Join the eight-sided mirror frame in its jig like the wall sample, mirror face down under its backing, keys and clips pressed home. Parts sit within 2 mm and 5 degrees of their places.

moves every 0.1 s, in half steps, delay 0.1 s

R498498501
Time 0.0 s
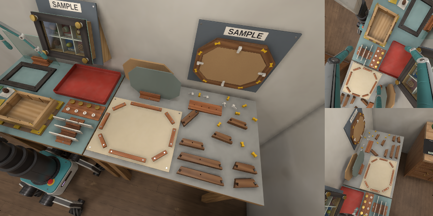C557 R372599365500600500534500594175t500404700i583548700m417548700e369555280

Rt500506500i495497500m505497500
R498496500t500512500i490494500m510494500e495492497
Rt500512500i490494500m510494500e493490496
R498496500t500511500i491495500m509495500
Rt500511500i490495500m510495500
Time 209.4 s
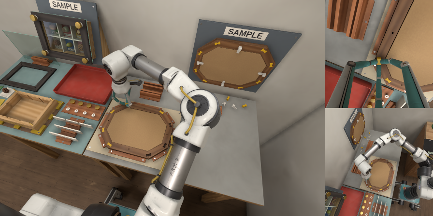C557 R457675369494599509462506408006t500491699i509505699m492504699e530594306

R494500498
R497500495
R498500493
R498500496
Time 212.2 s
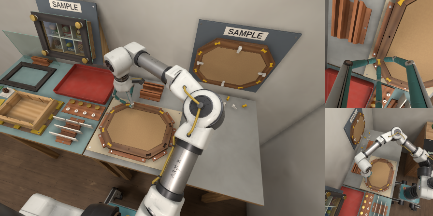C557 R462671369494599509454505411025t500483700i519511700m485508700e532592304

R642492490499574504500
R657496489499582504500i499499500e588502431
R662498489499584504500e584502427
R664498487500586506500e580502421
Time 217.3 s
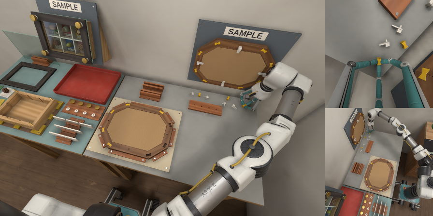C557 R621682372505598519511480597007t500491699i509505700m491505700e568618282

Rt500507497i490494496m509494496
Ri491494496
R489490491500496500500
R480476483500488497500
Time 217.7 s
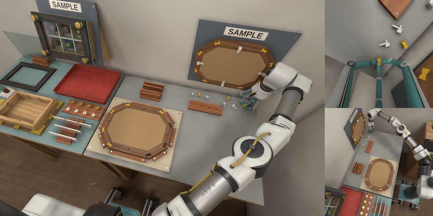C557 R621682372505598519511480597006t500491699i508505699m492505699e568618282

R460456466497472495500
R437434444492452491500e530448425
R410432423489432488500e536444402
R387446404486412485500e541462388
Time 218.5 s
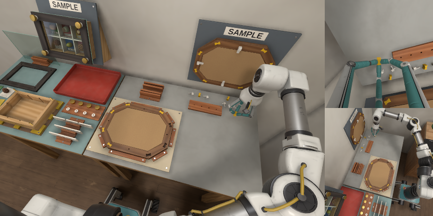C557 R595670351505599513444492582006t500491699i509505699m492505699e578607255

R366496401482388490500e517516441
R368498405482388493500e513516451
R370498412481388494500e509512465
R370498418480388496500e505508478
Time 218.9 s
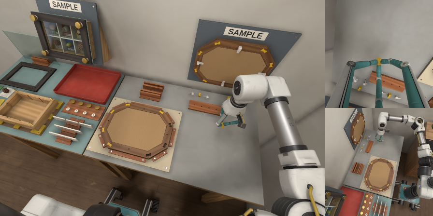C557 R575670335506600508406503535006t500492699i508505699m492505699e581609243

R373498424481390497500e502502488
R374498429482390500500e500498497
R376498436483390501500e498494506
R378498443482388503500e496490517
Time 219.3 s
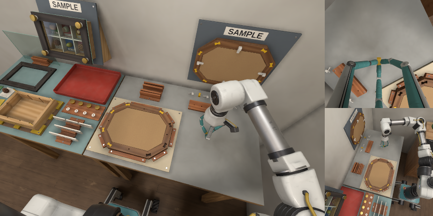C557 R555670323505600501403505475006t500492699i508505699m492505699e582610240

R380498450483388504500t500508497i489493495m511493495e491486529
R381498454482390506500t500507498i491494496m509494496e487478536
R383498458484390507500e483472541
R384496464482390509500t500507498
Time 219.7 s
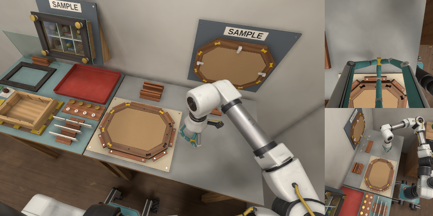C557 R536670315505600495436499423006t500491699i509505699m492505699e580607244

R385498468482390511500
R386498474484390513500
R392500476484396513500e474482567
R400498478485404514500e470484566
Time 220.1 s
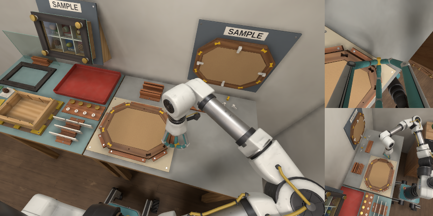C557 R518670310505599489491489401006t500491699i509505699m492505699e577602253

R418498482487422512500e476486553
R439498488491442511500e482496540
R461498493495462506500
hold
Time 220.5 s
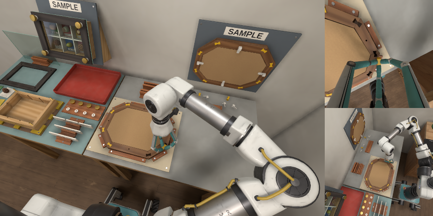C557 R505670307505599484533483407006t500491699i509505699m492505699e572599264

hold
R496498499500498503500
hold
hold
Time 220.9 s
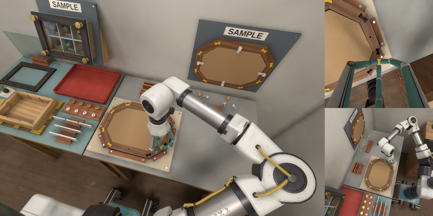C557 R504670307505599484539483409006t500491699i509505699m492505699e571598265

hold
R513506516500502500500
R525514532
R525518532
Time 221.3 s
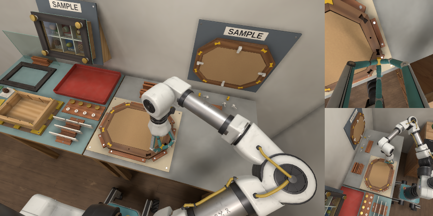C557 R505670308504599484538484409006t500491699i509505699m492505699e571599265

R516516521501502498500
R505510507
R499506502
R497506500
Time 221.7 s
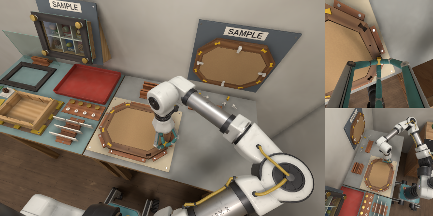C557 R508673312504599484538484409006t500491699i509505699m492505699e572601266

R497508500
R497510497
R497510497
hold
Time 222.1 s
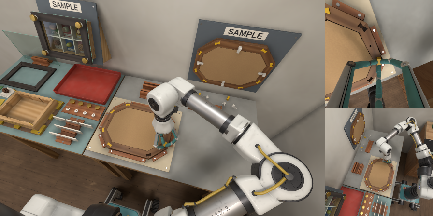C557 R508675312504599484537484409006t500491699i509505699m492505699e572601266

hold
R498502499t500509497i490493496m510493495
Rt500510497i489492496m512492495
Rt500511496i487491495m513491494
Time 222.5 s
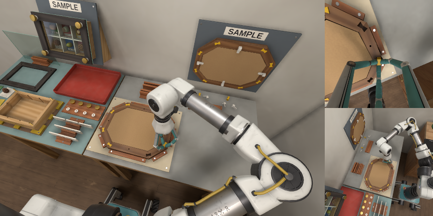C557 R507675312504599484537484409006t500491699i508505699m492504699e572602266

hold
R498500499
R498496499
R498492499
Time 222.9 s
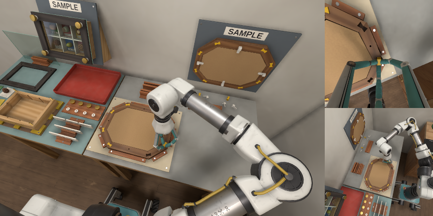C557 R507675312504599484537484409006t500491699i508505699m492504699e572602266

R497490497
Rt500509497i490492495m511493495
R497494497t500507498i492493497m509494497
R497500497
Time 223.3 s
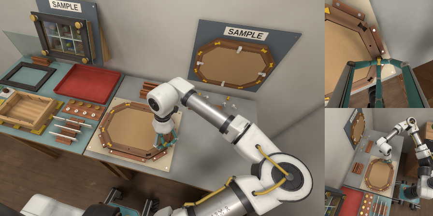C557 R507674312504599484537484409006t500491699i508505699m492504699e572602266

R497504497
R497508497i491494496
hold
hold
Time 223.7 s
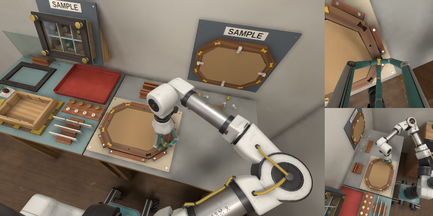C557 R507675312504599484537484409006t500491699i509504699m492504699e572602266

R498502499t500509497i490493496m511494495
Rt500510496i489492495m512493494
Rt500511496i488491495m514492494
hold
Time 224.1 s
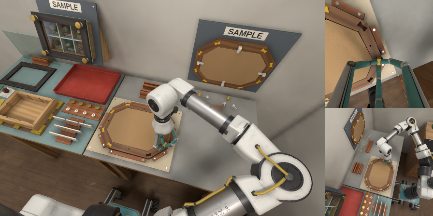C557 R507675312504599484537484409006t500491699i508505699m492504699e572602266

hold
R498496499m513492494
R498494499
R497494500
R494496500t500509497i490492496m511493496
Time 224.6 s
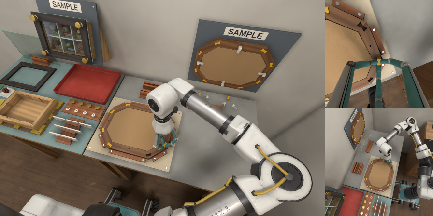C557 R507675312504599484537484409006t500491699i508504699m492504699e572602266

R494498498t500507498i492493497m508495497
R497500495
R501500496i491494496
R504498495t500508497
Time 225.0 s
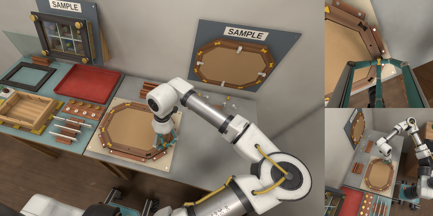C557 R507675312504599484537484409006t500491699i509504699m492504699e572602266

R501500498
R499500502
R495500503
R493500502
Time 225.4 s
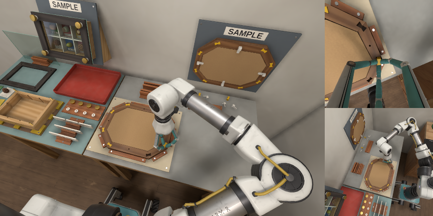C557 R508675311504599484537484409006t500491699i509505699m492504699e572602266

R496502499i491493496m510493496
Ri492493496m509494496
Ri491492496
Rt500509497i490492496m511493495
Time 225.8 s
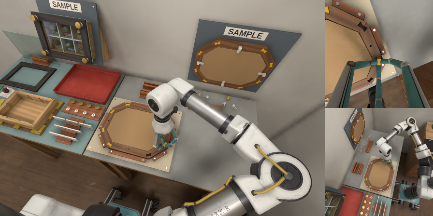C557 R507675312504599484537484409006t500491699i508505699m492504699e572602266

Rt500511496i488491495m513492494
R500500497
hold
hold
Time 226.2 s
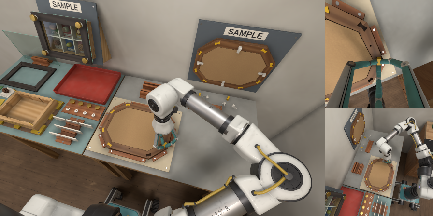C557 R507675312504599484537484409006t500491699i508504699m492504699e572602266

R498494499e502498494
R498486499e498494496
R497484497e501492493
R497484497t500508498i492493497m508495497
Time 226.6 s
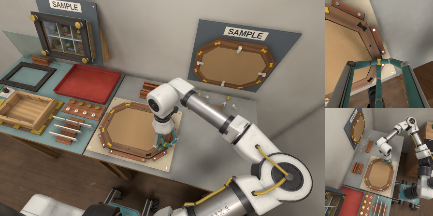C557 R508675312504599484537484409006t500491699i509504699m492504699e572602266

R497488497
hold
hold
hold
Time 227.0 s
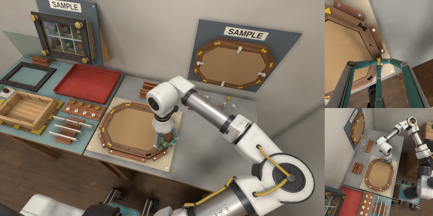C557 R508673312504599484537484409006t500491699i509504699m492504699e572600265

R496498499
R494500500500502500500
R493502502
R494504500
R496504499
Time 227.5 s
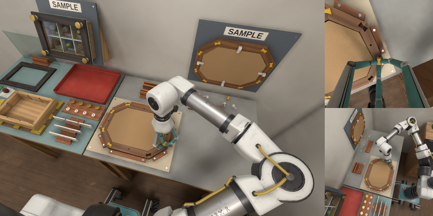C557 R507673312504599484537484408006t500491699i509504699m492504699e572600266

R498506499
R498508499
R498510499
hold
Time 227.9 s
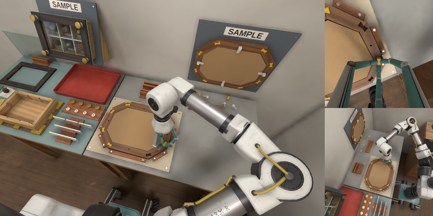C557 R507675312504599484537484408006t500491699i509504699m492504699e572601266

hold
hold
R496494499t500510496i489492495m510493496
R496490499t500511495i488491494m511492495
R497488497i487490494m512492495
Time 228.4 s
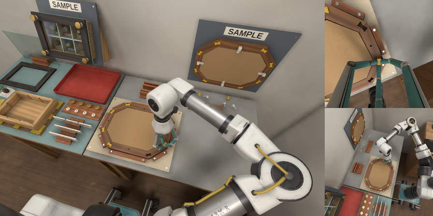C557 R507675312504599484537484408006t500491699i509505699m492504699e572601266

R497490497t500508497i492493496m507494497
R497496497m507495497
R497500497
R497504497
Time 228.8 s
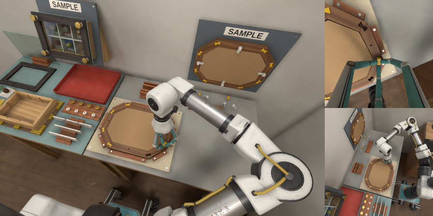C557 R507674312504599484537484408006t500491699i509505699m492504699e572601266

R497508497
hold
hold
hold
